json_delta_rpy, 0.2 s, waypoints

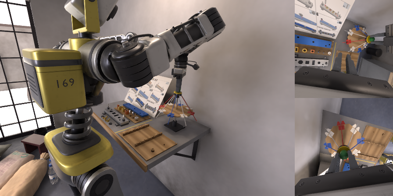R 515 -88 241, 0 0 -100, -95 -32 0, 25. L 445 114 318, 21 -34 -92, -17 -94 31, 14. Base. Camera -196 -496 454, 70 64 -32, 68 -73 3

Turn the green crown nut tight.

{"right": {"position": {"x": 0.1, "y": -0.9, "z": -1.0}, "rotation": {"roll": 0.0, "pitch": 0.0, "yaw": -29.0}, "grip": 0.00}, "left": {"position": {"x": -0.2, "y": 0.0, "z": 0.0}}, "base": {"forward": -0.2, "left": 0.0, "turn_left": 0.0}}
